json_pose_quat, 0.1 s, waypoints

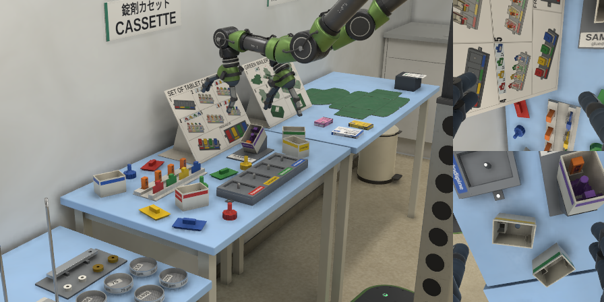R 563 30 188, 0 0 -100, 100 0 0, 126, tips 0 -75 146, 12 74 147, -12 74 147. L 719 229 241, 48 1 -88, -88 -2 -48, 109, tips 0 64 146, 12 -62 147, -12 -62 147. Base. Camera -742 1904 860, 61 -72 -35, -76 -65 0
{"right": {"position": [0.563, 0.030, 0.188], "rotation": [0.001, -0.707, -0.707, 0.002], "gripper": 0.126, "thumb": [0.000, -0.075, 0.146], "index": [0.012, 0.074, 0.147], "middle": [-0.012, 0.074, 0.147]}, "left": {"position": [0.719, 0.229, 0.241], "rotation": [0.175, -0.692, 0.679, -0.173], "gripper": 0.109, "thumb": [0.000, 0.064, 0.146], "index": [0.012, -0.062, 0.147], "middle": [-0.012, -0.062, 0.147]}, "base": [0.000, 0.000, 0.000]}

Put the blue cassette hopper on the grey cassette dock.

{"right": {"position": [0.562, 0.030, 0.188], "rotation": [0.000, -0.707, -0.707, 0.001]}, "left": {"position": [0.679, 0.262, 0.231], "rotation": [0.199, -0.789, 0.560, -0.157], "gripper": 0.084, "thumb": [0.000, 0.050, 0.146], "index": [0.012, -0.049, 0.147], "middle": [-0.012, -0.049, 0.147]}}
